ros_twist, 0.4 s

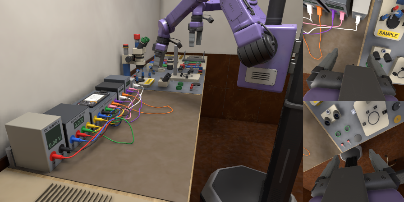R 447 -142 260, 0 0 -100, 0 -100 0, 94. L 552 109 161, 19 6 -98, 30 -95 0, 94. Base. Camera -35 1086 412, 50 -78 -37, -84 -54 0

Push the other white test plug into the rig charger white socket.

finished: true
